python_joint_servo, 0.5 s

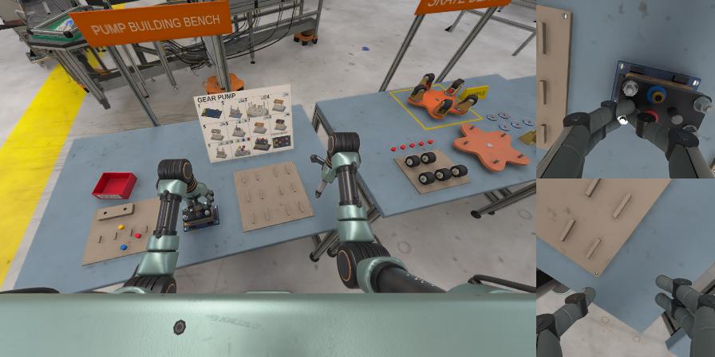R joints 21 -4 88 -3 -108 36, 523 -213 121, 0 0 -100, 81 -59 0, 69, tips 0 -44 146, 12 43 147, -12 43 146. L joints 8 5 97 10 -102 -65, 468 242 82, 4 -9 -100, -38 92 -10, 0, tips 0 8 144, 12 2 142, -12 -12 147. Torso joints 886. Base. Head 0 56. Camera 125 1 777, 55 0 -83, 0 -100 0
right.servo_j([0.358, -0.064, 1.527, -0.058, -1.879, 0.630])
right.gripper.move(0.069)
right.move_thumb(0.000, -0.044, 0.146)
right.move_index(0.012, 0.043, 0.147)
right.move_middle(-0.012, 0.043, 0.146)
left.servo_j([0.135, 0.079, 1.696, 0.172, -1.787, -1.143])
left.gripper.move(0.000)
left.move_thumb(0.000, 0.008, 0.144)
left.move_index(0.012, 0.002, 0.142)
left.move_middle(-0.012, -0.012, 0.147)
torso.move(0.886)
base.move(0.000, 0.000, 0.000)
head.move(-0.001, 0.981)

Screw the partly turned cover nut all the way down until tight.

right.servo_j([0.356, -0.063, 1.530, -0.057, -1.880, 0.630])
left.servo_j([0.175, 0.089, 1.648, 0.193, -1.832, -1.665])
left.move_thumb(0.000, -0.010, 0.134)
left.move_index(0.012, 0.007, 0.139)
left.move_middle(-0.012, 0.010, 0.137)
head.move(0.002, 0.981)
